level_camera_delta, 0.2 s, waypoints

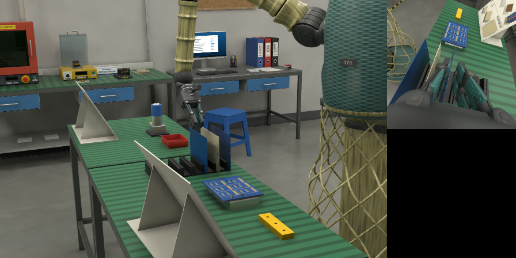R 4 467 1926, 25 69 -68, -94 0 -34, 16. Base. Camera 1468, -1 25 97, 100 2 0

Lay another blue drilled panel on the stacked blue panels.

R502507493 B500500500
